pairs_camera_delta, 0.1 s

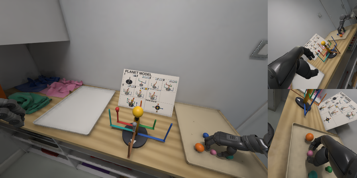R 410 317 455, -7 84 53, -73 -41 55, 30, tips 15 25 125, 24 69 125, 6 69 125, -10 40 66, -21 39 60. L -280 89 188, 24 62 74, -68 66 -33, 42, tips 15 -18 124, 24 -75 125, 6 -75 125, -10 -40 66, -22 -39 59. Base. Head -23 23. Camera 1274, 7 -84 -53

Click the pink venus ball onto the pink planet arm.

R: position x=+0 y=+0 z=+0 grip=-7 thumb thumb_x=+0 thumb_y=+6 thumb_z=+0 index index_x=+0 index_y=-5 index_z=+0 middle middle_x=+0 middle_y=-5 middle_z=+0 ring ring_x=+0 ring_y=+0 ring_z=-1 little little_x=+0 little_y=+0 little_z=+0 | L: position x=+0 y=+0 z=+0 grip=+1 thumb thumb_x=+0 thumb_y=+0 thumb_z=+0 index index_x=+0 index_y=-1 index_z=+1 middle middle_x=+0 middle_y=-1 middle_z=+0 ring ring_x=+0 ring_y=+0 ring_z=+0 little little_x=+0 little_y=+0 little_z=-1 | base forward=+0 left=+0 turn_left=+0.0
